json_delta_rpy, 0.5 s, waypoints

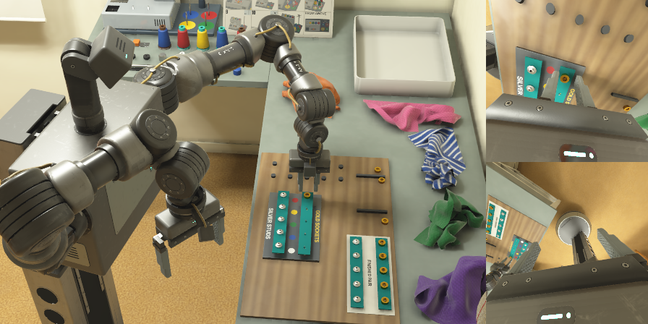R 372 -212 456, 0 0 -100, -50 -86 0, 110. L 420 431 63, 0 0 -100, 95 30 0, 31. Base. Camera 790 -994 1452, -28 70 -66, 94 35 -3

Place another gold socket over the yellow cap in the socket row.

{"right": {"position": {"x": -0.5, "y": 0.6, "z": 0.1}}, "left": {"position": {"x": -9.4, "y": 129.0, "z": 4.3}, "rotation": {"roll": 0.2, "pitch": 0.1, "yaw": 33.8}}, "base": {"forward": 0.1, "left": 0.0, "turn_left": 0.0}}
